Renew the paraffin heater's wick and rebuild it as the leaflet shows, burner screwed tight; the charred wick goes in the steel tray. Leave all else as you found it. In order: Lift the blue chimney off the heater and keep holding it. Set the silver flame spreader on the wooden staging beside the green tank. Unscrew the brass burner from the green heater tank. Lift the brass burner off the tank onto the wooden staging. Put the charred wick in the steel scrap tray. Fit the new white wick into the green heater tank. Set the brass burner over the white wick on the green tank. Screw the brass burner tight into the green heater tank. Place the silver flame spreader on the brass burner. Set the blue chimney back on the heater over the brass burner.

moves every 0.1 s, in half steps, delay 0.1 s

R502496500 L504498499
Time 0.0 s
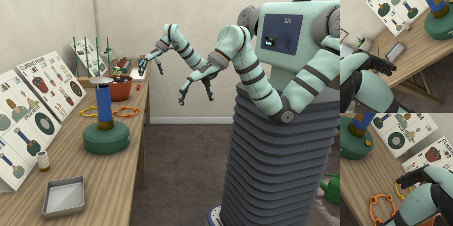C523 R479567528500600500405500468081t513490603i518589604m503590605e552570560 L522562426500600500595500532081t513510603i518411604m503410605e592572433

R508498488492502500500 L514498491500504500500e508504488
R517500472481502496500 L532500479500510500500e519512474
R527502454466504493500 L556502464500518500500e537518452
R536504436453506491500 L576504450500526500500e557522429
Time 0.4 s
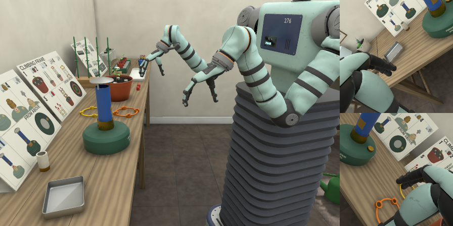C523 R481568524502599490405499469081t513490603i518589604m503590605e553571558 L526562423500600500596500527081t513510603i518411604m503410605e594573430

R542506424447508490500 L586506444502530500500e573516406
R543508420443508489500e551526490 L588508443502530500500e585506389
R543508420440508488500e553522518 L574506452500524500500e583494395
R543510422440508488500e557520521 L553502469500518498500e566486421
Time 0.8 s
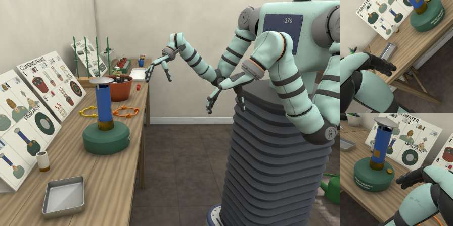C523 R490569505508587451403495476081t513490603i518589604m503590605e563577552 L544564412499600500600501506081t513510603i518411604m503410605e610577411

R543512422440508488500e562518514 L531500483502512498500e541488451
R541514422441508490500e565516509
R543514420439508490500e564514503
R545514419438508488500e559512500
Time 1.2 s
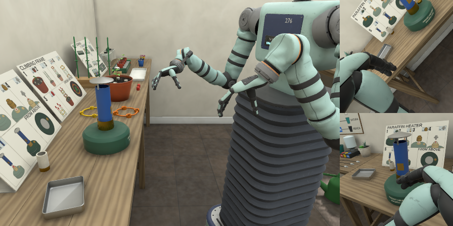C523 R499571487511556418401495484081t513490603i518589604m503590605e575580556 L549564409500600500600500499081t513510603i518411604m503410605e620575400

R545516419441508490500e549508500
R541514422445508491500e533504503
R536512436453506491500e514500507
R527510454466504493500e498498513
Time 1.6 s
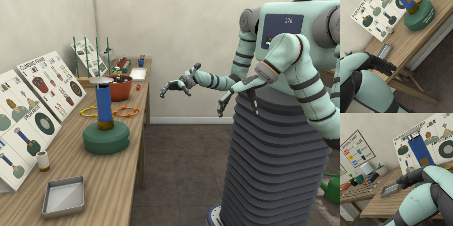C523 R508573469508517402400498491081t513490603i518589604m503590605e586582555 L549564408500600500600500499081t513510603i518411604m503410605e620575400

R517506474479502496500e492498512 L502496502
R508502490e493498507
R504498499
hold
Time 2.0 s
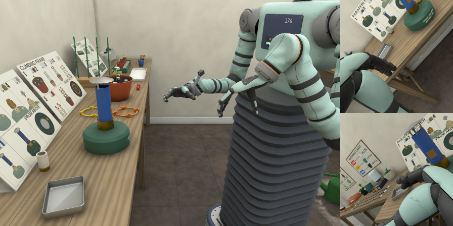C523 R511574464507503400400500493081t513490603i518589604m503590605e585582557 L549564408500600500600500499081t513510603i518411604m503410605e620575400

hold
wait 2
R502494502 L502494502
hold
hold
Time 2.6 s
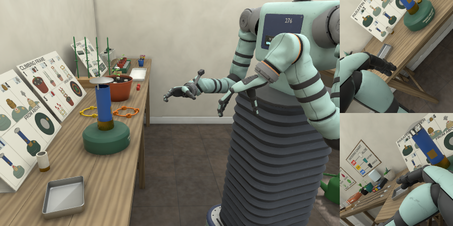C523 R511574464507504400400500493081t513490603i518589604m503590605e585582557 L549564408500600500600500499081t513510603i518411604m503410605e620575399

hold
B504500498
B513500492
R498498500 B525500484
L491502498 B536500477
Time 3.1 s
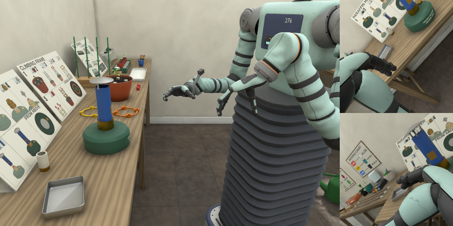C523 R510573465506503400400499494081t513490603i518589604m503590605e584582557 L548563409499600500600501498081t513510603i518411604m503410605e616575399

B547499471
B555499465
B560499462
B563498461
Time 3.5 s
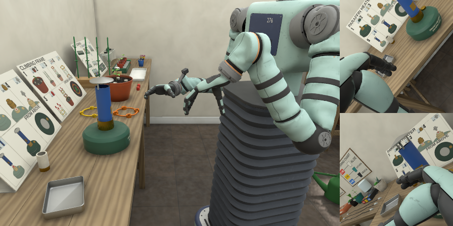C523 R488573468498504400400500502081t513490603i518589604m503590605e571582554 L521564409500600500599500490081t513510603i518411604m503410605e590575393

B563498460
B559498462
B554499466
B547499471
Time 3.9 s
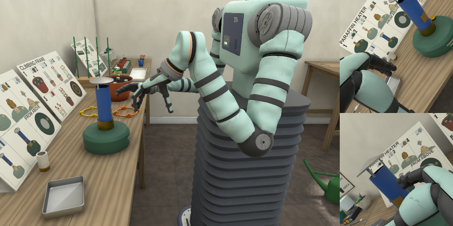C523 R460574476486504401401500514081t513490603i518589604m503590605e553582552 L485564414500600500598500478081t513510603i518411604m503410605e553575390

B537500477
B524500484
B512500492
hold
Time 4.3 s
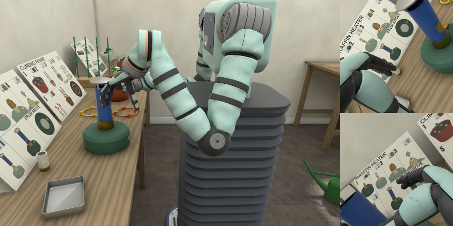C523 R443574483479504402402500521081t513490603i518589604m503590605e542582551 L464564419501600500596499471081t513510603i518411604m503410605e530575390

hold
hold
hold
hold
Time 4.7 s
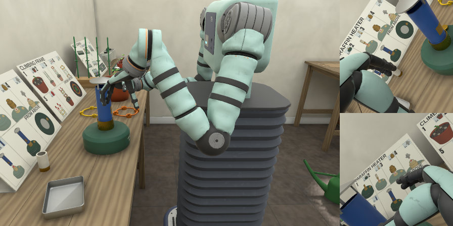C523 R444573483478503402402500522081t513490603i518589604m503590605e541582551 L465564419500600500596500471081t513510603i518411604m503410605e529575390

hold
L502496502
hold
hold
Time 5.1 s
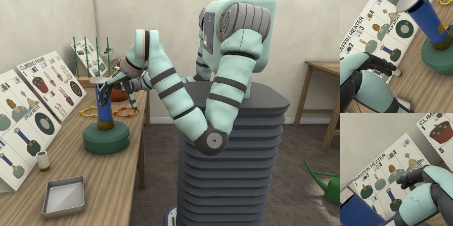C523 R443574483478504402402500522081t513490603i518589604m503590605e541582551 L464564419500600500596500471081t513510603i518411604m503410605e529575390

R489494496500480500500t500501500i500499500m500499500
R471496496500460500500t500504501i500498501e383452606
R456500505502448498500t500501500m500498500e382452563
R453496501502442498500e395464503
